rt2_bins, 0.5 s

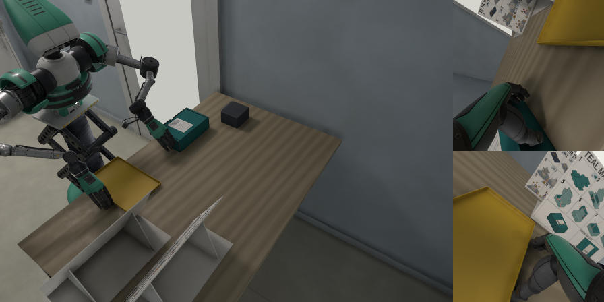R 482 -338 840, 0 0 -100, 98 -21 0, 96, tips 15 -12 123, 21 106 124, 3 106 125, -13 107 122, -28 104 102. L 544 47 860, 16 30 -94, -88 47 0, 79, tips 16 0 124, 22 -94 125, 4 -94 125, -13 -94 122, -28 -96 106. Base. Camera 1356 -885 1931, -32 65 -69, 90 43 -1

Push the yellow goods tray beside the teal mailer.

0 130 137 128 128 128 128 0 128 128 128 128 128 128 128 128 128 128 128 128 128 128 128 127 136 128 128 128 128 43 128 128 128 128 128 128 128 128 128 128 128 128 127 128 128 128 128 128
